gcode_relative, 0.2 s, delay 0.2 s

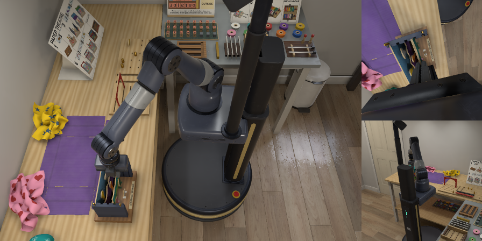R 384 403 195, 1 0 -100, -100 -5 -1, 3. Base. Camera 104 876 1293, 4 -56 -83, -100 -7 0

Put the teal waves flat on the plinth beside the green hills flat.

G91 G1 X0.0 Y0.0 Z0.0 A0.0 B0.0 C0.0 S0.1
